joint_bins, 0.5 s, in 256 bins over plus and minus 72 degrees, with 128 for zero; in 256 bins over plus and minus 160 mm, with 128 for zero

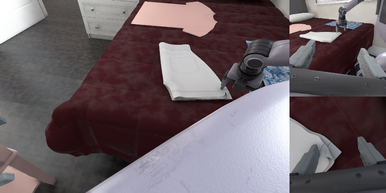R joints 52 104 -78 116 65 -64 -84, 286 -565 34, 10 -32 -94, -95 -32 1, 84. L joints 15 37 -11 120 118 -70 110, 348 104 219, -5 -100 -7, -96 7 -26, 94. Torso joints 86. Camera 124 -42 468, 56 -36 -74, -54 -84 0

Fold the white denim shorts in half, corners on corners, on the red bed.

127 127 129 128 128 124 127 255 128 128 128 128 128 128 128 255 128
